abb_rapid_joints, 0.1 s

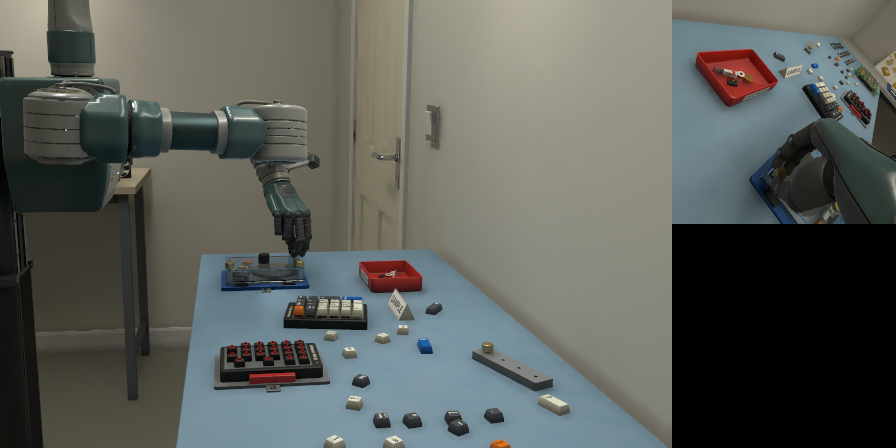R joints 87 -13 -100 80 -102 116 -19, 440 154 902, 0 0 -100, 36 -93 1, 8, tips 14 35 124, 24 57 125, 6 58 125, -10 41 58, -21 41 53. Torso joints 672. Base. Camera 297 -1285 1246, 15 97 -20, 99 -15 1
MoveAbsJ [87.4,-13.1,-100.4,80.3,-102.5,115.5,-18.6], vmax, fine, tool0;
g_MoveTo 7.6;
Set_thumb [14.4,35.0,123.8];
Set_index [24.1,57.2,125.1];
Set_middle [5.8,58.0,125.2];
Set_ring [-9.6,40.7,58.0];
Set_little [-21.5,40.8,52.9];
Set_torso [672.0];
Set_base [0.0,0.0,0.0];

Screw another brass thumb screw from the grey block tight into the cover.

MoveAbsJ [88.7,-16.6,-102.8,67.7,-87.2,114.9,-0.2], vmax, fine, tool0;
g_MoveTo 0.0;
Set_thumb [16.7,45.6,120.7];
Set_index [23.0,52.4,123.5];
Set_middle [5.7,53.3,123.1];
Set_ring [-9.6,41.7,56.0];
Set_little [-21.4,41.4,51.5];
Set_torso [675.2];
Set_base [0.1,0.0,0.0];
